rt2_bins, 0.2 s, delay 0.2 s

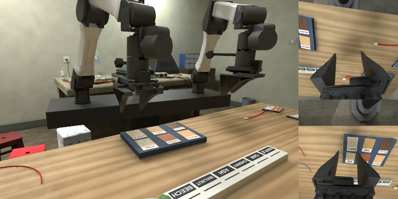R 388 -186 107, -1 -3 -100, -6 100 -3, 55. L 396 172 132, -2 0 -100, -36 93 1, 75. Camera 907 -347 254, -90 38 -22, 39 92 0

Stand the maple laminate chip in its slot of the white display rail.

0 133 132 114 128 128 131 68 134 153 129 128 128 147 0
